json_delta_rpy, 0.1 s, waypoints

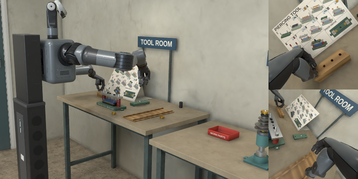R 574 -210 1015, 1 0 -100, 88 47 1, 58, tips 16 9 124, 27 84 125, 6 84 125, -13 40 67. L 649 412 866, 5 -1 -100, -100 0 -5, 11, tips 17 -34 124, 25 -61 125, 6 -61 125, -13 -40 67. Base. Camera -763 -1735 1393, 63 75 -20, 77 -64 1

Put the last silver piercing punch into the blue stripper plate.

{"right": {"position": {"x": -0.4, "y": -0.8, "z": -0.5}, "rotation": {"roll": 0.1, "pitch": -0.1, "yaw": -0.2}, "thumb": {"thumb_x": -0.1, "thumb_y": 0.1, "thumb_z": 0.0}, "index": {"index_x": 0.3, "index_y": 1.1, "index_z": 0.0}, "middle": {"middle_x": 0.0, "middle_y": 1.1, "middle_z": 0.0}, "ring": {"ring_x": -0.2, "ring_y": 0.0, "ring_z": 0.1}}, "left": {"position": {"x": -0.3, "y": -0.4, "z": -0.4}, "rotation": {"roll": 0.4, "pitch": 0.4, "yaw": 0.0}, "grip": 0.00, "thumb": {"thumb_x": 0.0, "thumb_y": -6.0, "thumb_z": 0.0}, "index": {"index_x": -0.1, "index_y": 6.1, "index_z": 0.0}, "middle": {"middle_x": 0.0, "middle_y": 6.1, "middle_z": 0.0}, "ring": {"ring_x": -0.2, "ring_y": 0.0, "ring_z": -0.7}}, "base": {"forward": -0.5, "left": 0.0, "turn_left": 0.0}}
